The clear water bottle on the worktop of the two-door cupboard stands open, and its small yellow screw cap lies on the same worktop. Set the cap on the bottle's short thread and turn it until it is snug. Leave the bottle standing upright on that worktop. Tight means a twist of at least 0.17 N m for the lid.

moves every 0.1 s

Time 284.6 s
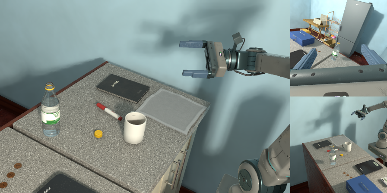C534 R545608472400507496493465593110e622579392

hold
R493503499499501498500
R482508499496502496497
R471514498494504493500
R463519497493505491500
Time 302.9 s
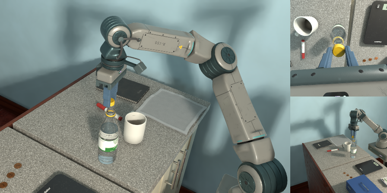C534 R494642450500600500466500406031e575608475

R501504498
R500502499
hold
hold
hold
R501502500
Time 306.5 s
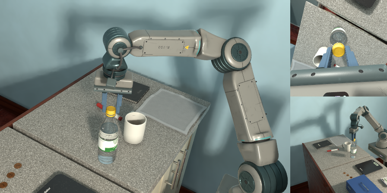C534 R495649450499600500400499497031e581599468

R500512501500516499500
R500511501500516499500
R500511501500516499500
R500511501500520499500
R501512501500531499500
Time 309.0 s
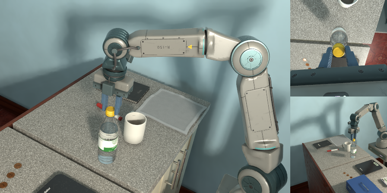C534 R495650450499600501592501461031e583585441

R500512500499536499500
R500512500499536499500
R500512500499530499500
R499512501500519499500
R499512501500510499500
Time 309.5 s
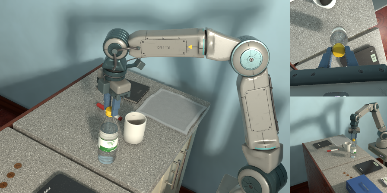C534 R495650450499600501562501422031e583585442

hold
hold
R500506501499502499519e500502507
R500502501
R500501501
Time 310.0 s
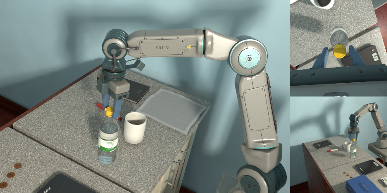C534 R495651451500600500560500420050e583586443

R500498499501500500500
hold
hold
hold
hold
R500491500500500502509
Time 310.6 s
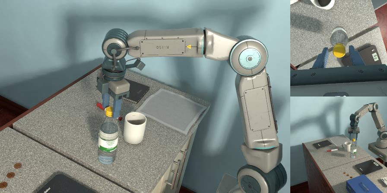C534 R495650450500600501560501420052e583585443

R501481500501500504520e510496498
R504474499502500508500e520493496
R506473499503500511504e528490493
R507478498503500512500e531489491
R507486498503500512500e530491490
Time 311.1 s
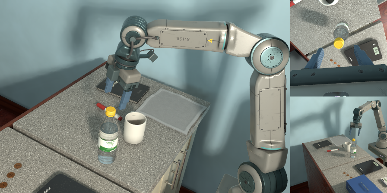C534 R498638450482598505559515420074e594581440

R507491498503500511500e530492490
R507492498504500511503e528494490
R507493498504500510500e526495491
R507494498503500509500e525497494
R506495498502500509500e525499503
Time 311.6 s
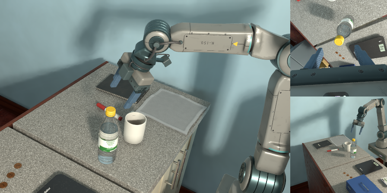C534 R501634449464593511554530422077e609578435

R507494498503500510500e526503513
R509492498504500512500
R510490497504500513503
R509490496504500512500
R506493497503500509500
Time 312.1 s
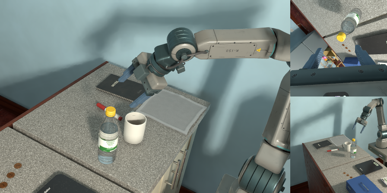C534 R506629447444581517545547424080e625581443

R503496498501500505500
hold
hold
hold
hold
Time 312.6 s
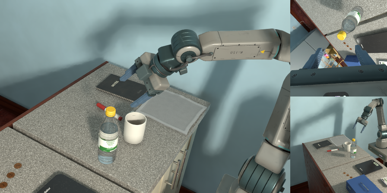C534 R506629447442580517544548424080e628582444

hold
hold
hold
hold
hold
